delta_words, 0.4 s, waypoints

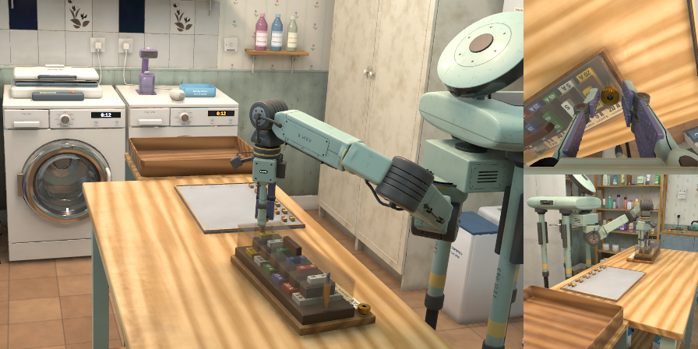R 39 583 1620, 1 100 0, 14 0 99, 35. Base. Camera 708, 2 28 96, 100 -6 0

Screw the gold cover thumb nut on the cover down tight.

R up 1 ccw 53 B500500500
